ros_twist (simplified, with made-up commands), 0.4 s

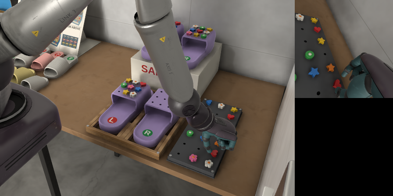R 399 -410 28, 2 -3 -100, 67 -74 4, 15, tips 15 26 125, 15 68 125, 6 44 74, -10 40 66, -21 39 59. Base. Camera -232 -516 656, 71 37 -59, 46 -89 0

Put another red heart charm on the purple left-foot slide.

twist: {linear: {x: 0.001, y: 0.004, z: 0.000}, angular: {x: 0.00, y: 0.00, z: 0.00}}
gripper: {position: 0.015}
thumb: {thumb_x: 0.000, thumb_y: 0.000, thumb_z: 0.000}
index: {index_x: 0.000, index_y: 0.000, index_z: 0.000}
middle: {middle_x: 0.000, middle_y: 0.000, middle_z: 0.000}
ring: {ring_x: 0.000, ring_y: 0.000, ring_z: 0.000}
little: {little_x: 0.000, little_y: 0.000, little_z: 0.000}
cmd_vel: {linear: {x: 0.000, y: 0.000}, angular: {z: 0.000}}
